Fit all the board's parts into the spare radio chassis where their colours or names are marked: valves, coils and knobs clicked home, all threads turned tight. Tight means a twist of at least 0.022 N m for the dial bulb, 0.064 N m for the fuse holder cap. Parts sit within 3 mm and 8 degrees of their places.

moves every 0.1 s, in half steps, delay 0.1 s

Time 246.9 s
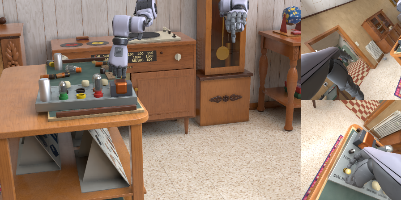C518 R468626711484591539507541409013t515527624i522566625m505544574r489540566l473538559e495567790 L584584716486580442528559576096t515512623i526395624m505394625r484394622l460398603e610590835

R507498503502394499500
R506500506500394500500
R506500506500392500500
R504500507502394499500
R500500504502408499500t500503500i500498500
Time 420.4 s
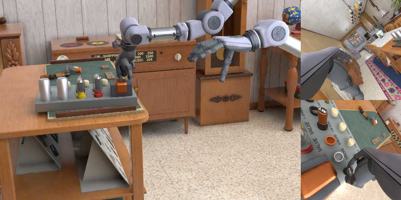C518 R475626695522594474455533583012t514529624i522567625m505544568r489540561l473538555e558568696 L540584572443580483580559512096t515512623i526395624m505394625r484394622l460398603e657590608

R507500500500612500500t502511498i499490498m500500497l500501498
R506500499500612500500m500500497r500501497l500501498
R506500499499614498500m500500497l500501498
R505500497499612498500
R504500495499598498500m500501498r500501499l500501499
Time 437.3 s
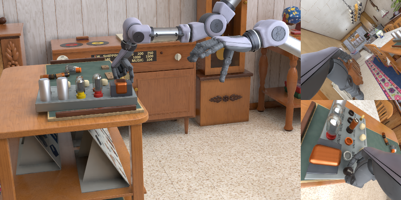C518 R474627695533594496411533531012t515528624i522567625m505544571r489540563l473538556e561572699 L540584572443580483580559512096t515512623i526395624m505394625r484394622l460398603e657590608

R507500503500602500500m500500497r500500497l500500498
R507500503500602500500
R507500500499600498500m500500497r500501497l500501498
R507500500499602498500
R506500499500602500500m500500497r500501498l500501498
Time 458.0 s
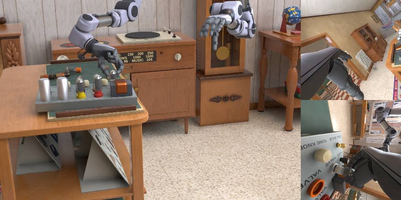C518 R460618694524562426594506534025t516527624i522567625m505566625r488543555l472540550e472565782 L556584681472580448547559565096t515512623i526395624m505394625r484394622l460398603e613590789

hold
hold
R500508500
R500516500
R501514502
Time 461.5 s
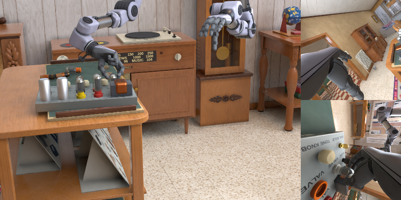C518 R460619694523563426594506534032t515523624i523570625m505569625r488543555l472540550e472565781 L556584681472580448547559565096t515512623i526395624m505394625r484394622l460398603e613590789

R499438505503502501500t500498500i500503500m500502500r500499505l501498506
R492438514505506501500t500498500i500503500m500502500r500499505l501498506
R486444527510512501500t500498500i500503500m500503500r500499505l500499504
R474466549517522501500r500499504l500500503
R462488568524532502500i500502500r500499503
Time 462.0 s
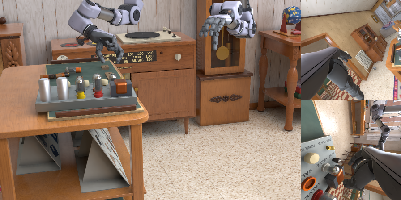C518 R457603699517567428596505527046t515517624i523578625m505577625r489541563l473537558e474570787 L556584681472580448547559565096t515512623i526395624m505394625r484394622l460398603e613590789

R455504584531540500500r500499502
R447512593536546497500
R445516594535546493500
R442516594536546490500
R442516594534548486500
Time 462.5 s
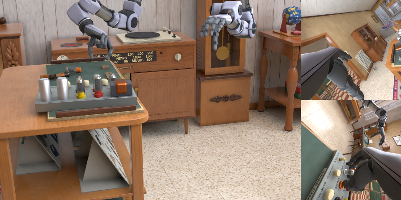C518 R443606724494586450599500489048t515515624i523579625m505578625r489540566l473538559e471580806 L556584681471580448547559565096t515512623i526395624m505394625r484394622l460398603e613590789

R442516596533550482500
R442516596530548477500
R437516597529550475500
R439516596524550474500
R439516596522550470500
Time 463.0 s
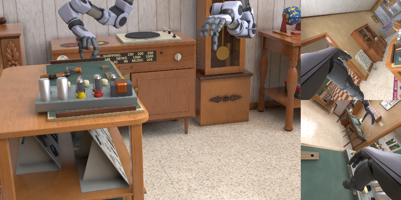C518 R427611751497598481582492443048t515515624i523579625m505578625r489540566l473538559e457579831 L556584681471580448547559565096t515512623i526395624m505394625r484394622l460398603e613590789

R437518600520552467500
R436518598515552467500
R438518599512552467500
R438518599509552464500
R438518599504552465500
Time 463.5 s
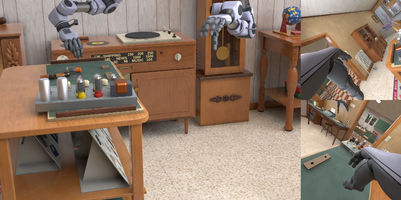C518 R411615779522597492541483410048t515515624i523579625m505579625r489540566l473538559e444563859 L556584681471580448547559565096t515512623i526395624m505394625r484394622l460398603e613590789

R444518588502548468500
R457526568502536476500
R473536547500526484500
R487540524499514491500
R496538512500506496500
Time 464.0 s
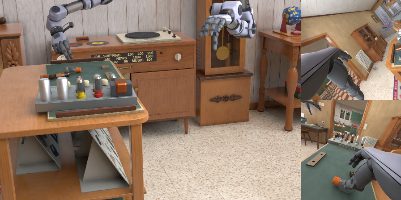C518 R400622798540590482502479402048t515515624i523579625m505579625r489540566l473538559e440553870 L556584681472580448547559565096t515512623i526395624m505394625r484394622l460398603e613590789

R498522501
hold
hold
hold
R500516500
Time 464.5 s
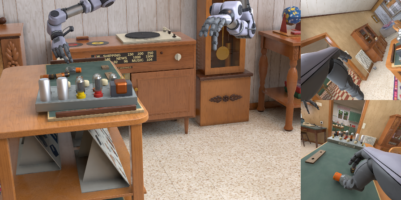C518 R400626798541589481501479402048t515515624i523579625m505579625r489540566l473538559e441556867 L556584681472580448547559565096t515512623i526395624m505394625r484394622l460398603e613590789

R500530500
R499540498
R497540499t500502500i500499500m500498500
R499534498t500505500i500495500m500495500
R500526500502500499500m500495500
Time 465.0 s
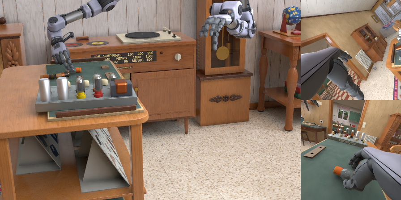C518 R399635798541589481501479402047t515516624i523578625m505578625r489540566l473538559e442561860 L556584681472580448547559565096t515512623i526395624m505394625r484394622l460398603e613590789

R500514500t500504500i500496500m500495500
Rt500503500i500496500m500495500
Rt500503500i500496500m500495500
Rt500503500i500496500m500495500
Rt500499500i500496500m500500499
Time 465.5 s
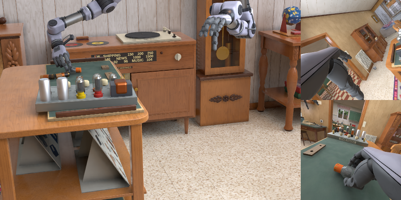C518 R399637798541589481501479402036t515521624i523572625m505571626r489540566l473538559e442563857 L556584681472580448547559565096t515512623i526395624m505394625r484394622l460398603e613590789

Rt501508499m500496499
Rt502524494i499490498m500489496r500500497l500500498
Rt504538486i499483495m500482493
R501498502t504540484i498480494m500480492r500500497l500500497
R500482500t505540484i498478493m500478491r500500497
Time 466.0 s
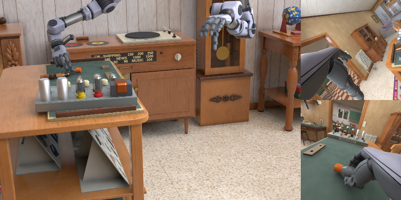C518 R399637798541589482500480402031t515524624i523570625m505570625r489540563l473538558e442562857 L556584681472580448547559565096t515512623i526395624m505394625r484394622l460398603e613590789

R499462498499500503500l500500498
R502448492497496507500t505539483r500500497l500500498
R507446481493490511500t506540483r500500497l500500498
R514452466486480523500
R516464457479474531500r500501497l500501498
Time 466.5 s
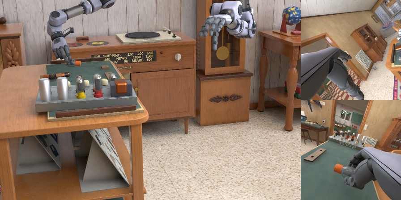C518 R400626796536591481507477403030t514524624i522569625m505569625r489540559l473538555e441557866 L556584681472580448547559565096t515512623i526395624m505394625r484394622l460398603e613590789

R514476461479478527500
R509484473485484518500
R504492488494492509500r500501499l500501498
hold
hold
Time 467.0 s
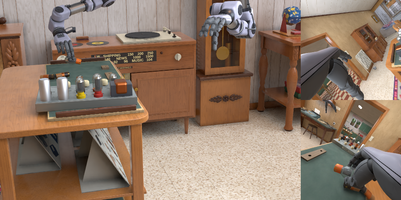C518 R402621788522594474527468409030t514524624i522569625m505569625r488541557l473539553e441556868 L556584681472580448547559565096t515512623i526395624m505394625r484394622l460398603e613590789

B500500501
R499500498 B500497510
B501490527
B502483545
B502478556
B502477560
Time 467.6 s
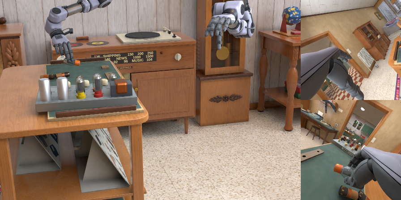C518 R402622781524594474531468411030t514524624i522569625m505569625r488542556l472540551e434556861 L561584682475580446543559568096t515512623i526395624m505394625r484394622l460398603e611590795

B502479556
B502483545
B501489529
B500495513
B499495514
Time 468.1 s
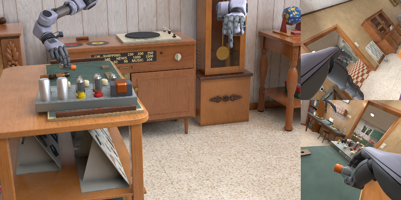C518 R401621754528594480549468419030t514524624i522569625m505569625r488542556l472540551e419556842 L577584690486580442529559575096t515512623i526395624m505394625r484394622l460398603e605590809

B498489529
B497483546
B497478558
B497477559
B497479554
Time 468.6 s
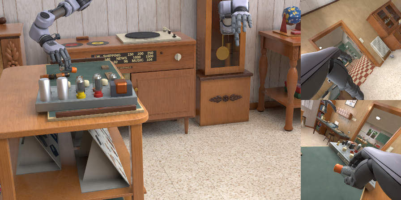C518 R404621742530594483557468425030t514524624i522569625m505569625r488542556l472540551e410556828 L586584697492580441520559578096t515512623i526395624m505394625r484394622l460398603e599590820

B497485541
B498492522
hold
hold
hold
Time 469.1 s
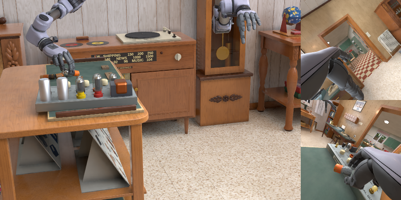C518 R409621725532594488568468434030t514524624i522569625m505569625r488542556l472540551e404556814 L596584708501580440509559580096t515512623i526395624m505394625r484394622l460398603e592590831

hold
hold
R507490493493496504500
R518478484485490509500
R531466474473482514500
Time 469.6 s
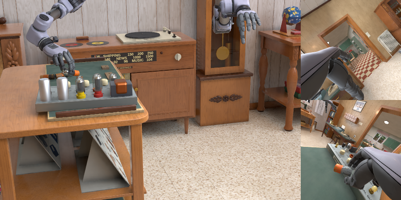C518 R409621725532594487568468434030t514524624i522569625m505569625r488542556l472540551e404556815 L596584708501580440509559580096t515512623i526395624m505394625r484394622l460398603e592590830

R542456465464474517500
R549454458455470523500t507541482r500501499l500501499
R552460454450468526500
R555472455448468527500
R557480451446468526500
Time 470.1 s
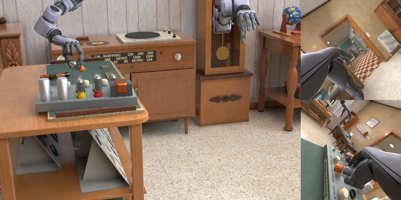C518 R421610714520589460588465467030t515524624i522569625m505569625r488543555l472540551e403555816 L596584708501580440509559580096t515512623i526395624m505394625r484394622l460398603e592590830

R556490450446470526500
R554500453448472527500
R554512453447472528500
R551524453447474528500
R545528459454480524500
